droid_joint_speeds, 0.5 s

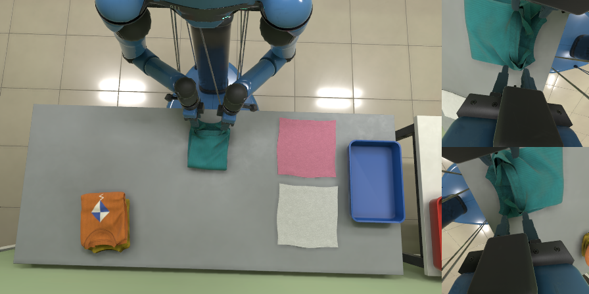R joints -50 -23 143 -8 -105 -38, 260 -47 107, 27 12 -96, 96 -10 26, 31. L joints -39 -25 144 -2 -103 -57, 271 70 106, 24 -16 -96, -96 7 -26, 30. Torso joints 657. Base. Camera 600 58 1452, -17 0 -99, -3 100 1

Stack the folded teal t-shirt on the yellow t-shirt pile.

[0.15, 0.08, -0.06, 0.04, -0.01, -0.14, 0.74, 0.10, 0.11, -0.08, 0.04, -0.04, -0.09, 0.74, 0.000, 0.000, 0.000, 0.000]
